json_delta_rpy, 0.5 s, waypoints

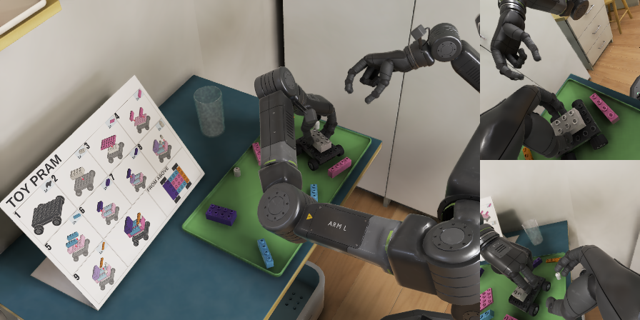R 411 -249 133, 19 74 -64, 97 -25 0, 44, tips 15 17 124, 24 76 125, 6 77 125, -10 40 66, -21 39 59. L 457 -129 65, -2 0 -100, 40 92 -1, 26, tips 16 -25 124, 24 -66 125, 7 -66 125, -10 -43 56, -22 -42 51. Base. Camera -26 767 1034, 44 -54 -71, -82 -57 -8

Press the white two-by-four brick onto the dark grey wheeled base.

{"right": {"position": {"x": 0.1, "y": 0.2, "z": 0.2}, "rotation": {"roll": -0.1, "pitch": -0.1, "yaw": 0.0}, "thumb": {"thumb_x": 0.1, "thumb_y": -0.1, "thumb_z": -0.2}, "index": {"index_x": 0.0, "index_y": 0.1, "index_z": 0.0}, "middle": {"middle_x": 0.0, "middle_y": 0.3, "middle_z": -0.2}, "ring": {"ring_x": -0.1, "ring_y": 0.2, "ring_z": 0.0}, "little": {"little_x": 0.4, "little_y": 0.0, "little_z": -0.1}}, "left": {"position": {"x": 0.7, "y": -0.2, "z": -5.9}, "rotation": {"roll": -0.1, "pitch": 0.0, "yaw": 0.0}, "grip": 0.12, "thumb": {"thumb_x": 1.7, "thumb_y": -19.5, "thumb_z": -5.8}, "index": {"index_x": -1.3, "index_y": 9.6, "index_z": -2.4}, "middle": {"middle_x": -0.4, "middle_y": 9.0, "middle_z": -3.6}, "ring": {"ring_x": -0.3, "ring_y": 0.6, "ring_z": 0.1}, "little": {"little_x": 0.4, "little_y": 0.0, "little_z": 0.1}}, "base": {"forward": 0.0, "left": -0.1, "turn_left": 0.0}}
